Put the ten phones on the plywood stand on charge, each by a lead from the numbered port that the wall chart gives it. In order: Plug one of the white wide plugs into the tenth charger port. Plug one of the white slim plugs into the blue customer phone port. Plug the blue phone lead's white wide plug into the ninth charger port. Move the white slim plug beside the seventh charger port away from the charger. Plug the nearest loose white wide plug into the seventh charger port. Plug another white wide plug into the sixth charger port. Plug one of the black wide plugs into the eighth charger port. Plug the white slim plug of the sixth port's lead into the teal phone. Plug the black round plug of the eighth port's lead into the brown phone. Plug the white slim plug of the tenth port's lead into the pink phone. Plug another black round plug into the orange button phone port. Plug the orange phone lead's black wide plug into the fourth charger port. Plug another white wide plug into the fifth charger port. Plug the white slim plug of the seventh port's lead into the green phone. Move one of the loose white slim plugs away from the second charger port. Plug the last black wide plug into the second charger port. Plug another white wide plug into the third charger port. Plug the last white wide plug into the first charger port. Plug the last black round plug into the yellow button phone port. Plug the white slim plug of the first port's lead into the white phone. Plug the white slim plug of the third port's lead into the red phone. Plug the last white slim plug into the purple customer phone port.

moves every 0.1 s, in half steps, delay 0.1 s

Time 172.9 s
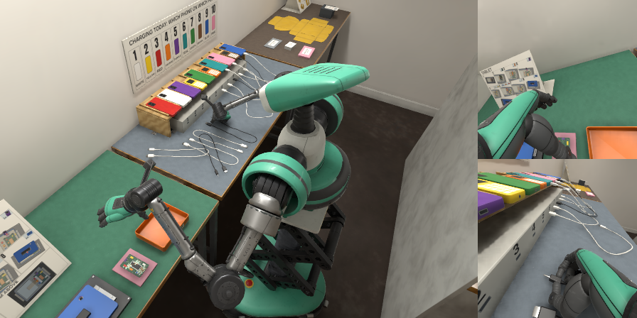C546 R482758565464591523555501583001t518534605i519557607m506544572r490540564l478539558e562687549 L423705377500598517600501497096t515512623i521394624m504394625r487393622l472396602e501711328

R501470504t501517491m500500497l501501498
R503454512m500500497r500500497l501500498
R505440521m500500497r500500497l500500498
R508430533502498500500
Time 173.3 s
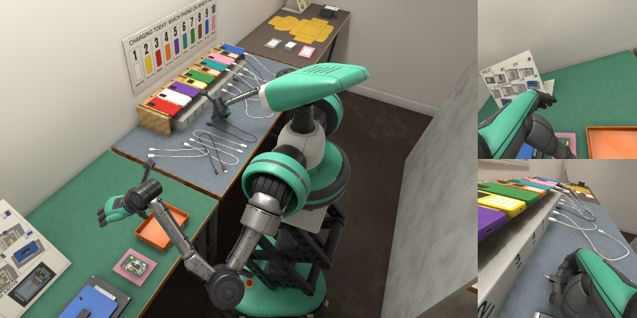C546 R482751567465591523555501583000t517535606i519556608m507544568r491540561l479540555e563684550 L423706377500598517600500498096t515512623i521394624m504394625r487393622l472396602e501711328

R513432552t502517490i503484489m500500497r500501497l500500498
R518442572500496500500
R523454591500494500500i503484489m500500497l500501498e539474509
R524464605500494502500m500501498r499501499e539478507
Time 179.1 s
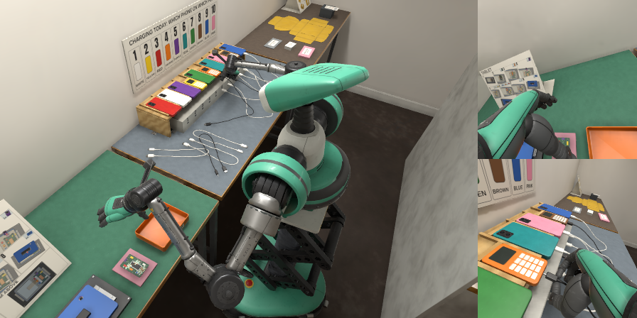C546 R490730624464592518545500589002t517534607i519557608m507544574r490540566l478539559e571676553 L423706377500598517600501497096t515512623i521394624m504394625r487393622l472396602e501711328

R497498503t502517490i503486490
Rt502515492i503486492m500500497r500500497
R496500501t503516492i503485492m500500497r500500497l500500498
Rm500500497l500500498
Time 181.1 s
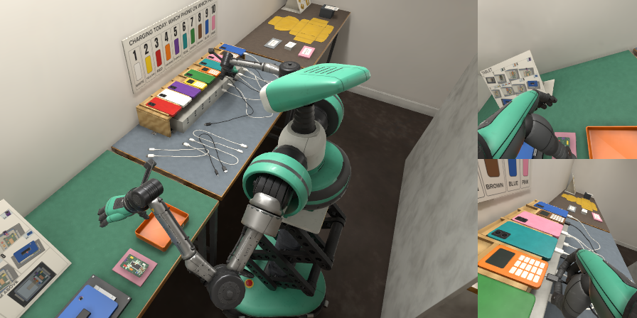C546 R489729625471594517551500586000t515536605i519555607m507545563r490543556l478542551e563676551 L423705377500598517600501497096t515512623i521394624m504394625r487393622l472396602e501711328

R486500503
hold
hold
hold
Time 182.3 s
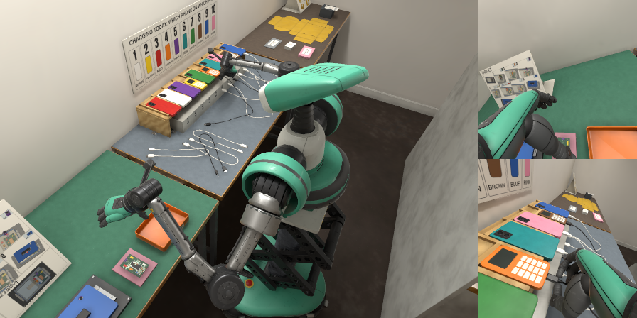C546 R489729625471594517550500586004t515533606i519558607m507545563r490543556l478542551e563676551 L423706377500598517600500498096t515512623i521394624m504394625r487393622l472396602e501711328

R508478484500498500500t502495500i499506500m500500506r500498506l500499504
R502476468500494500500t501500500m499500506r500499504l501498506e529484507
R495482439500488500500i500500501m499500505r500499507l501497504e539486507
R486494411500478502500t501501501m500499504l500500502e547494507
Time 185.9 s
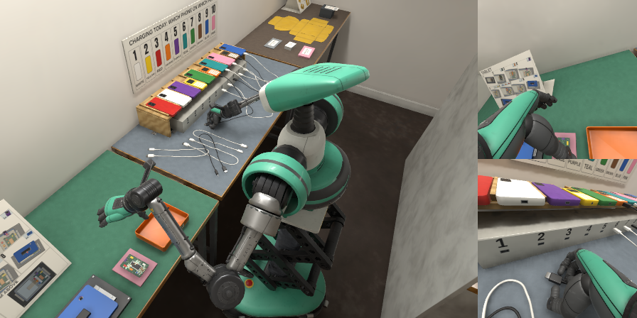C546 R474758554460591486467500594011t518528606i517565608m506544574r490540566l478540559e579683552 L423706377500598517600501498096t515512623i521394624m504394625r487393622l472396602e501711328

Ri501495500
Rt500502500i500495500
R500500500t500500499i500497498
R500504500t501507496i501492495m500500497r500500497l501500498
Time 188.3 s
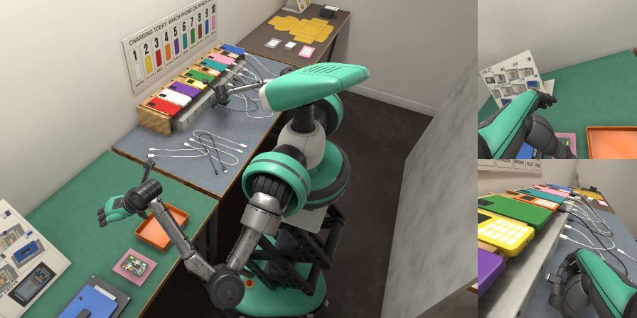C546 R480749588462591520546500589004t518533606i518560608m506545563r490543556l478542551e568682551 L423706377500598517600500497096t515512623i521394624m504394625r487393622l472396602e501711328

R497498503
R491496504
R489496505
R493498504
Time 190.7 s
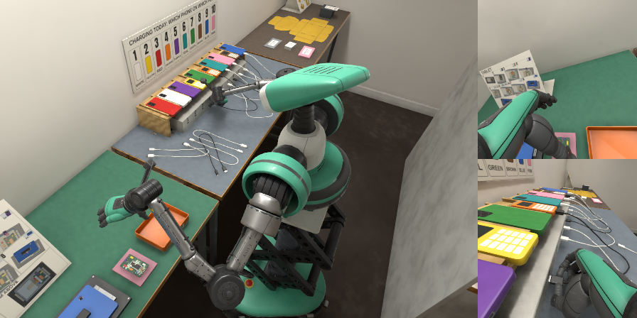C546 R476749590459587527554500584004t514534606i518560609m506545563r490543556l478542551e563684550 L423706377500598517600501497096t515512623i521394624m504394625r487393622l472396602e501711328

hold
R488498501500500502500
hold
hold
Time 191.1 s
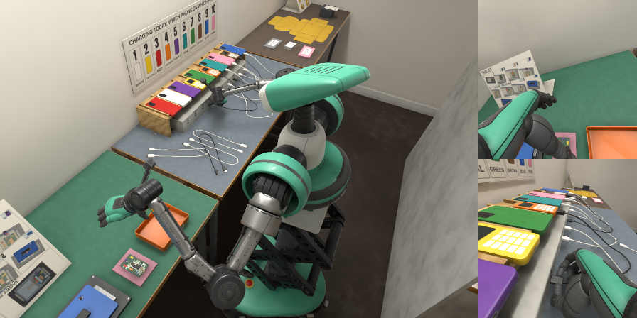C546 R475749590457586528554500584004t515534606i518560608m506545563r490543556l478542551e562684550 L423705377500598517600501497096t515512623i521394624m504394625r487393622l472396602e501711328

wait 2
R492500502t503508497i502490495
R494500501t500499500i500499500
R498500500i500501500
R500500500t500498500i500502500
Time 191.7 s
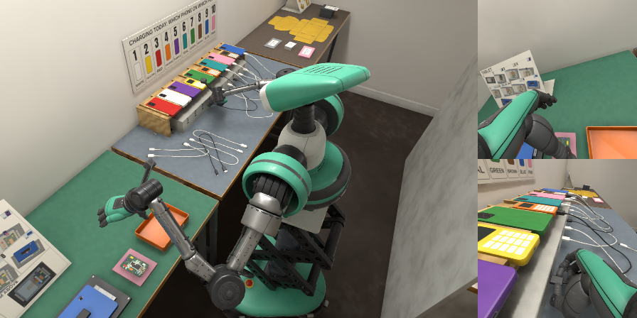C546 R475749590457586528554500584004t515533606i518560609m506545563r490543556l478542551e563684550 L423705377500598517600501498096t515512623i521394624m504394625r487393622l472396602e501711328

R501498498t500497500i500502500
R503496497t500497500i500503500
R506492499t500497500i499504499
R508488498m500500501
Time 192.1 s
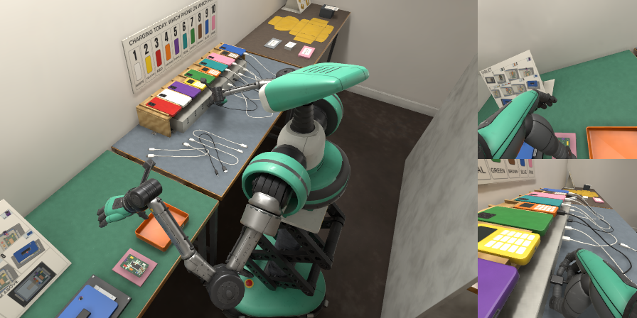C546 R475749590456586527553500585009t515530606i518563609m506545563r490543556l478542551e563684550 L423706377500598517600500498096t515512623i521394624m504394625r487393622l472396602e501711328

R507484494500494500500t501499501m500499505r500499502l500499501
R510482491500488500500t502500501m500500506r500498506l501498505
R514482488500476498500m500500506r500498504l500498504
R515486486500464498500m500500506r500498506l501498506
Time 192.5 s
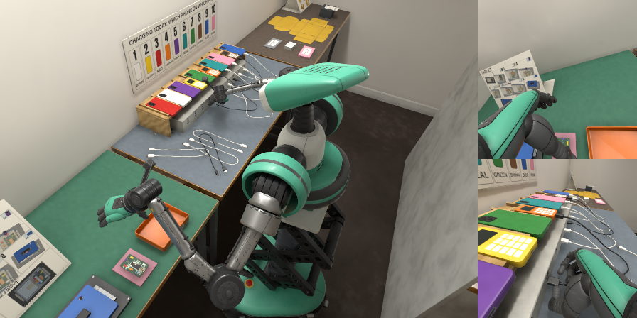C546 R477745589455586526550500587012t516528606i517566608m506544567r490542558l478541552e567682551 L423706377500598517600500498096t515512623i521394624m504394625r487393622l472396602e501711328

R515492484500452498500t501500500m500499505r500499505
R514496482500444498500l501500504
R514496480500442498500i500499500r500500502l500500502
R514496480500440498500r500500501
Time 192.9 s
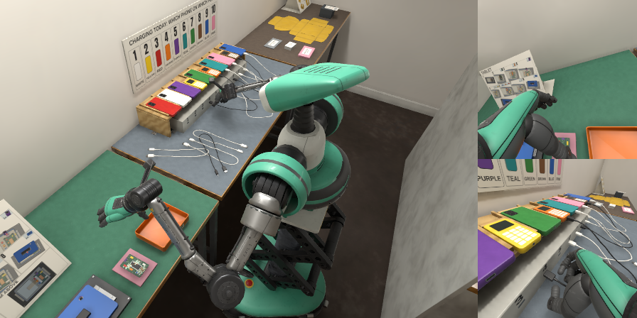C546 R479743585451587512524500597011t517528607i517566608m506543573r490540564l479539558e580680553 L423706377500598517600500497096t515512623i521394624m504394625r487393622l472396602e501711328

R514498480500440500500
R514498480500440500500
R514498480500440498500
R514498482500440498500
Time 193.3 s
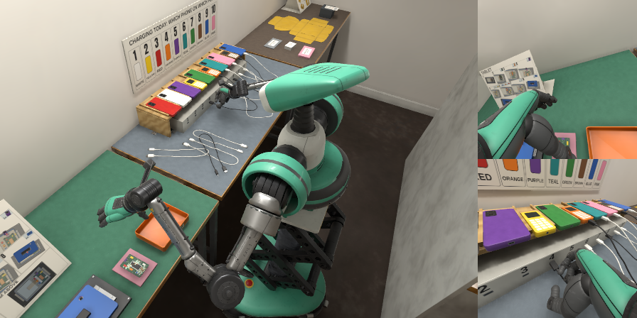C546 R482743579453587488475500597011t517528607i517566608m506543574r490540566l479539560e593677552 L423706377500598517600500497096t515512623i521394624m504394625r487393622l472396602e501711328

R516498480500442498500
R516496473500444500500
R520498466500442500500
R525502461502442500500
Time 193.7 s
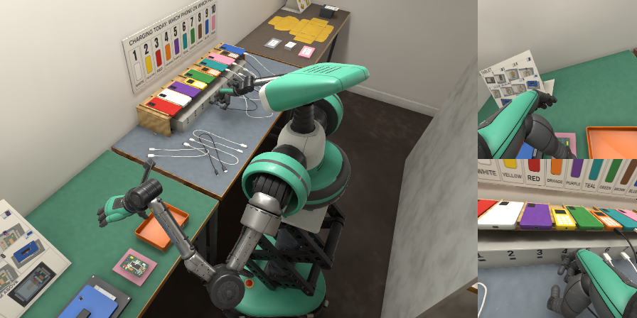C546 R486743573464588470436500577011t517528607i517566608m506543574r490540566l479539560e598675551 L423706377500598517600500498096t515512623i521394624m504394625r487393622l472396602e501711328

R528504454502442500500
R530504447500440498500
R531502443500438500500
R531504443500438500500
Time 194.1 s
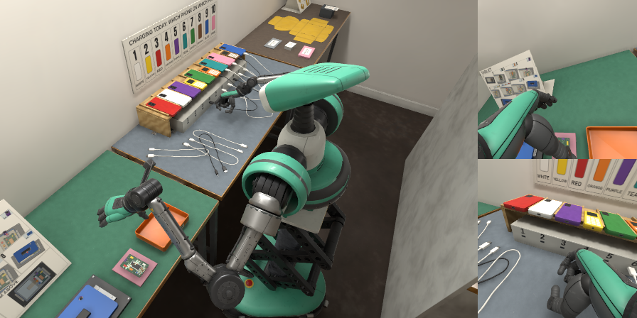C546 R491743565478589460412500548011t517528607i517566608m506543574r490540566l479539560e601675551 L423706377500598517600500497096t515512623i521394624m504394625r487393622l472396602e501711328

R531504443500440498500
R531504441500440498500e486500503
R533506440500440498500e481498505
R533504440500438500500
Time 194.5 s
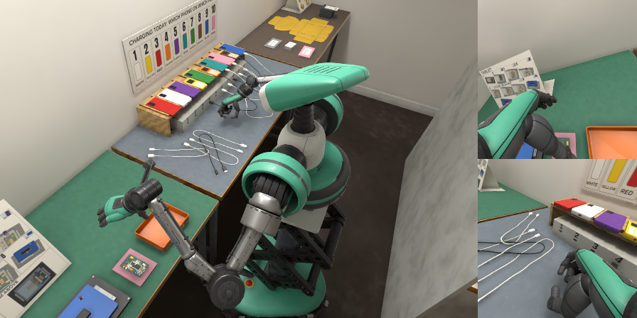C546 R500745551500589455400500500011t517528607i517566608m506543574r490540566l479539560e599676551 L423705377500598517600501498096t515512623i521394624m504394625r487393622l472396602e501711328

R533504440500438500500
R533504440500440500500
R533504440501440498500
R533506440501440498500
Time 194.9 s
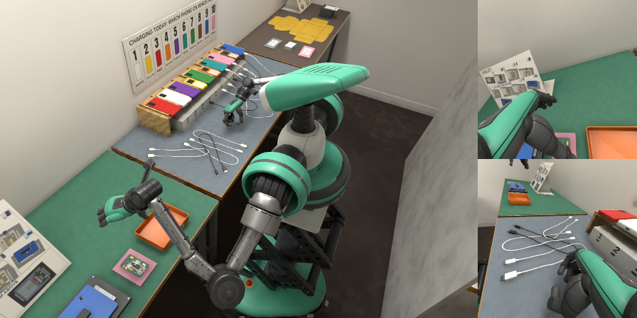C546 R507746538518590461410499456011t517528607i517566608m506543574r490540566l479539560e595676552 L423706377500598517600500498096t515512623i521394624m504394625r487393622l472396602e501711328

R533508440500440500500
R533512440500444500500
R530514447500452500500
R526514456500460500500e476502502
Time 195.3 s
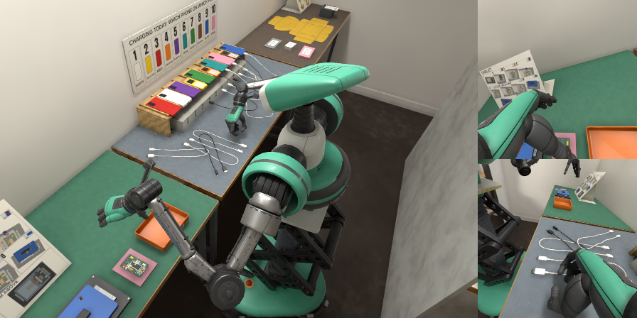C546 R515748526533591473437500422011t517528607i517566608m506543574r490540566l479539560e590678553 L423706377500598517600500498096t515512623i521394624m504394625r487393622l472396602e501711328

R519510468500470500500
R511506479500480500500
R505504488500490500500
hold
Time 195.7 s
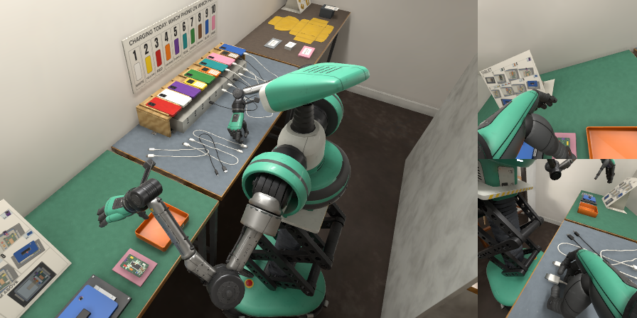C546 R519750519538591482457500410011t517528607i517566608m506543574r490540566l479539560e586679553 L423706377500598517600501498096t515512623i521394624m504394625r487393622l472396602e501711328

hold
R499504496496500501500
R498510492492500502500
R498516490489502505500
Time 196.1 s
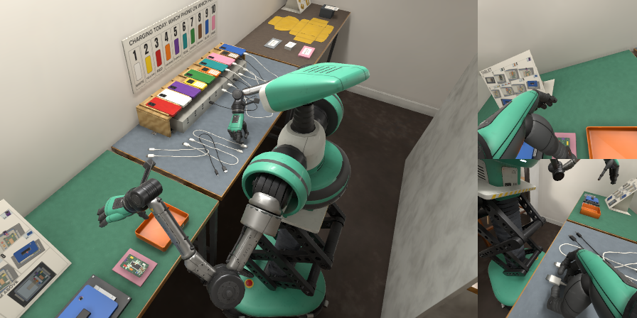C546 R519750518538591482458499409011t517528607i517566608m506543574r490540566l479539560e586679553 L423705377500598517600501498096t515512623i521394624m504394625r487393622l472396602e501711328

R497520488487502507500
R498522492491500504500
R499522496
R500516500
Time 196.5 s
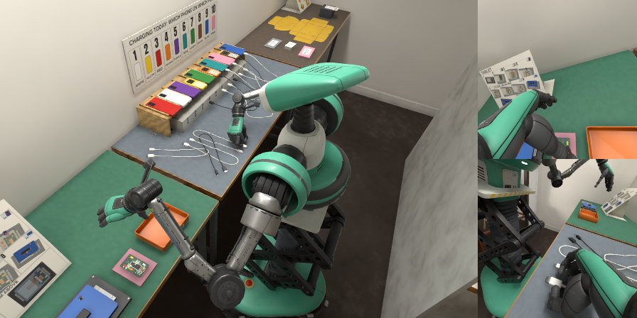C546 R519755516535590474458490410011t517528607i517566608m506543574r490540566l479539560e585682553 L423706377500598517600501498096t515512623i521394624m504394625r487393622l472396602e501711328

R503512503502500500500
R504506509506500499500
R505504513509500496500
R508504515509500496500t500498501
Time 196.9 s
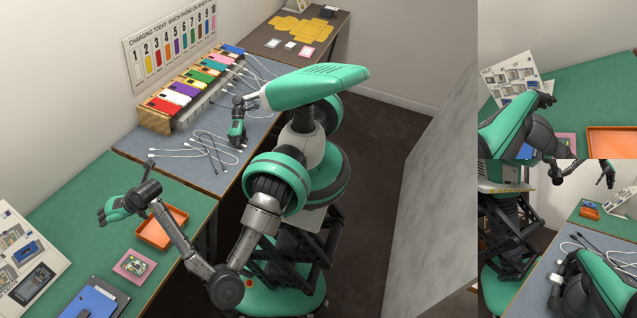C546 R519757517535590476458492410010t518530606i517566608m506543574r490540566l479539560e584682552 L423706377500598517600501498096t515512623i521394624m504394625r487393622l472396602e501711328

R505504513509500496500
R504504507507500496500t499497501
hold
R502504501502500500500t499497501
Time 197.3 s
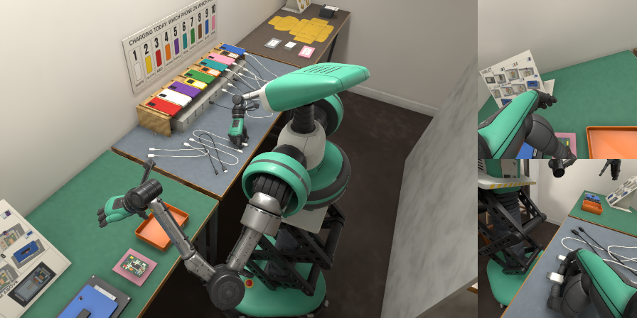C546 R520758519538591481458499409010t518529606i517566608m506543574r490540566l479539560e584682553 L423706377500598517600501498096t515512623i521394624m504394625r487393622l472396602e501711328

hold
hold
R500500498500492500500t500503500i501495500
R499498496500486500500t500504500
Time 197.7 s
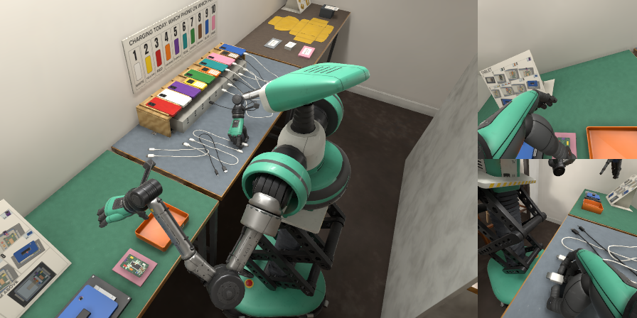C546 R520758519538591482458500409011t518528606i517566608m506543574r490540566l479539560e584682553 L423706377500598517600500498096t515512623i521394624m504394625r487393622l472396602e501711328

R499498496500488500500i501495500
R500500498t500503500i500495500
Ri500495500
R500504500t500501499i500497499
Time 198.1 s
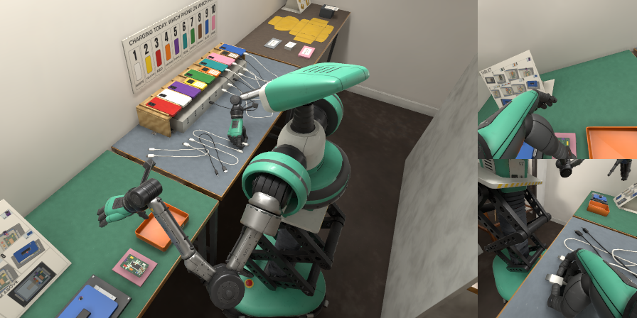C546 R520758519539591485465500406005t518532606i518560608m506543574r490540566l479539560e582682553 L423706377500598517600500497096t515512623i521394624m504394625r487393622l472396602e501711328

R500508500t501508496i502492495m500500498r500500498l500501498
R500510502t501515492i503487491m500500497r500500497l501500497
R500502502t501516492i503486491m500500497r500500497l501501497
R502492501t501517491i503483491m500500497r500500497l501501497
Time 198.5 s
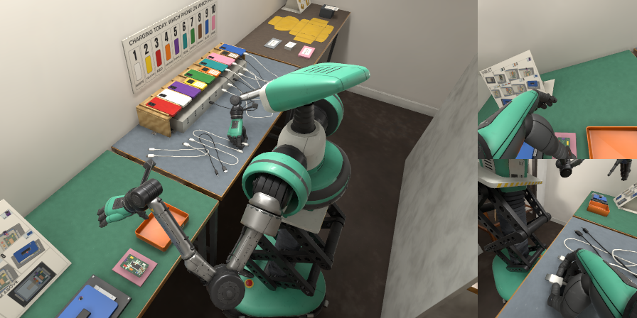C546 R520758519539591485465500406004t519532606i519559607m506543572r490540564l479539558e582682552 L423705377500598517600501498096t515512623i521394624m504394625r487393622l472396602e501711328

R500484506500506500500m500500497r500500497
R495478514500514500500t500513494i503487493m500500497r500500497l500500498
R490474527500524500500t500508496i502491495m500500497r500500497l500500498
R487472538500534500500t499507496i500492495m500500497l500500498
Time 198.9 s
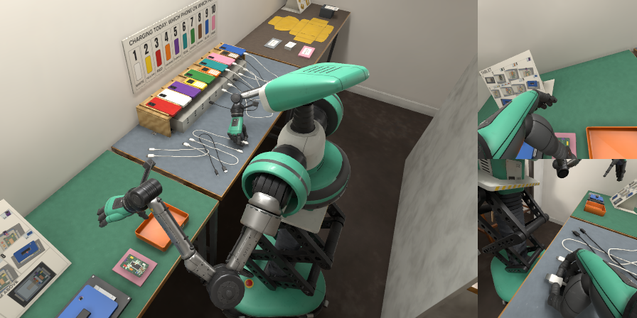C546 R519755520539591483460500408003t519533606i519559608m506543568r490540560l479540555e584681553 L423706377500598517600500497096t515512623i521394624m504394625r487393622l472396602e501711328

R484472551500546500500t500507496m500500497r500501497l500501498
R480470561500556500500m500500497l500501498
R479470565500560500500
R479472565500560500500m500501499r499501499l500501499
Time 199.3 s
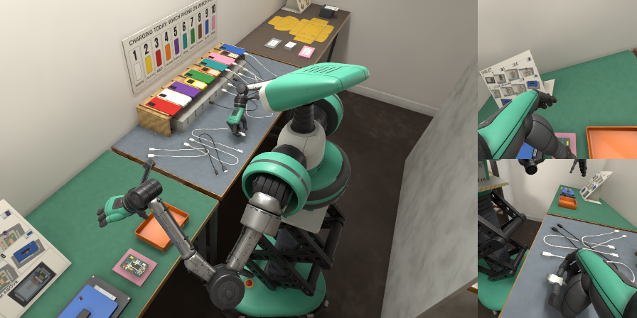C546 R516749530531591472433500426003t518533606i518559608m506543564r490541557l479541552e592678552 L423706377500598517600501497096t515512623i521394624m504394625r487393622l472396602e501711328

R479472565500560500500m500502499
R479472565500560500500t501509495i502490494r500502499
R478476561500560502500t501508496i502490495
R482480558500560502500t501510495i503489494
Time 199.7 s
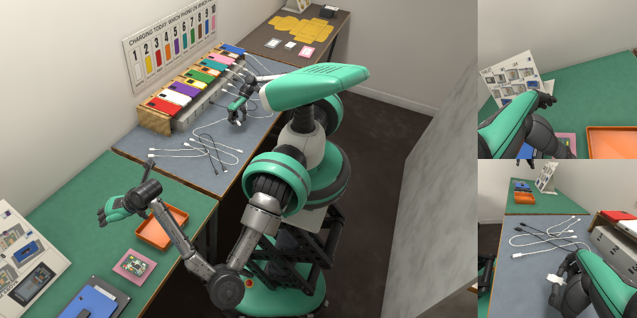C546 R510743544516591461407501463004t518533606i518559608m506545563r490542556l478542551e600675551 L423706377500598517600500498096t515512623i521394624m504394625r487393622l472396602e501711328

R482486554500560500500t501512494i503487492
R484490551500560500500t501513493i502486491
R485496549500560502500t501515492i500485490r499500500
R485498547500560502500t501517491i500483489
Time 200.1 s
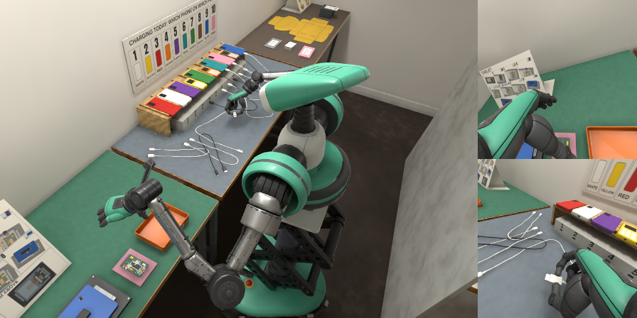C546 R506740556497590457400501507004t518533606i522559608m506545563r490543556l478542551e606673549 L423705377500598517600501498096t515512623i521394624m504394625r487393622l472396602e501711328

R484498545500560500500t502516491
R484496545502560500500
R484496545502560500500
R484498543500560500500
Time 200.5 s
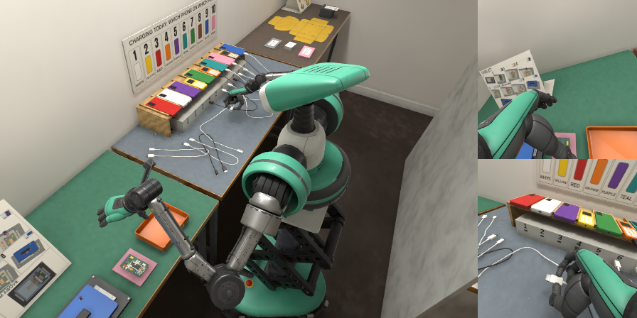C546 R502739565481590462411501545004t517533606i519559609m506545563r490543556l478542551e610672548 L423705377500598517600501498096t515512623i521394624m504394625r487393622l472396602e501711328

R484500543500560500500
R484500545502560500500
R482498546502560500500
R482496546502560500500
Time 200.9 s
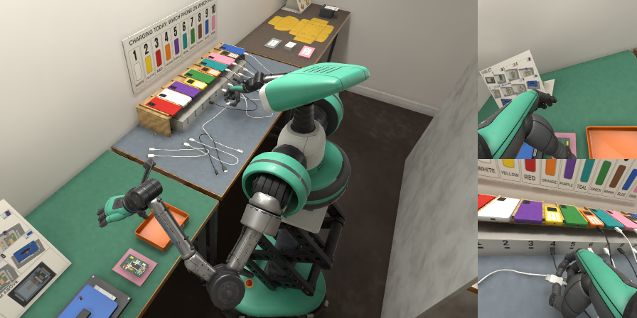C546 R498739577465591476444501583004t517533606i519559609m506545563r490543556l478542551e608673548 L423705377500598517600501498096t515512623i521394624m504394625r487393622l472396602e501711328

R482498546502562500500e456510515
R483498548502562500500e448506515
R483496548502562500500
R482502544501560498500
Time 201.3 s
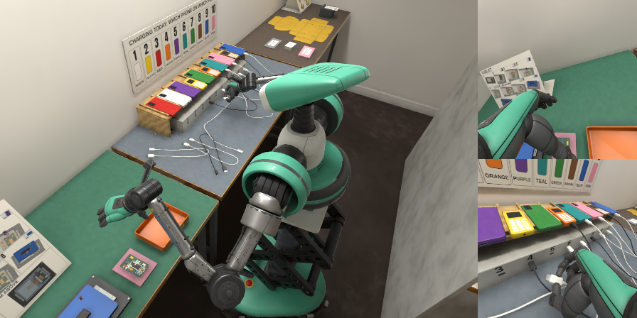C546 R494738588457590493486500599004t517533606i519559609m506545563r490543556l478542551e600674551 L423705377500599517600501498096t515512623i521394624m504394625r487393622l472396602e501711328

R483508541501554498500
R484516537500548498500
R485526531500540498500
R486534526501532498500t504517491i503483488
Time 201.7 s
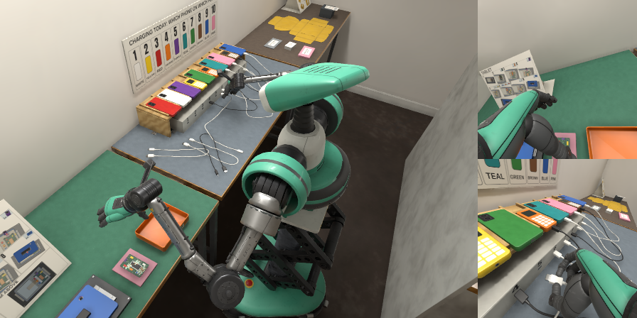C546 R491739596458590509521500598004t517533607i519559609m506545563r490543556l478542551e586677553 L423706377500599517600501498096t515512623i521394624m504394625r487393622l472396602e501711328

R488536519502524500500t503513493i502486491
R493532514500518500500t502510495i502488493
R496522509500512500500t501509495i502490494
R498516507502506500500t500507496i501492495
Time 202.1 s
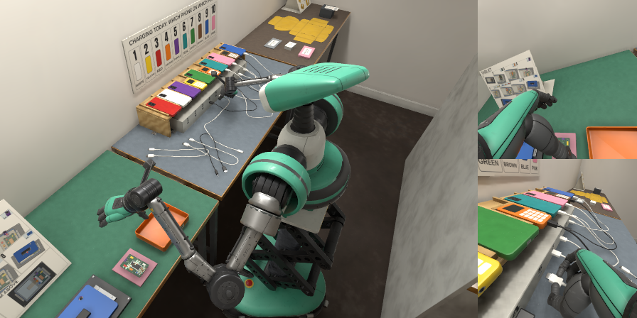C546 R488747602462591518544501590004t519533607i518559608m506545563r490543556l478542551e576681552 L423706377500599517600501498096t515512623i521394624m504394625r487393622l472396602e501711328

Ri501492495
R500502500500502500500
hold
R500498500500500500500
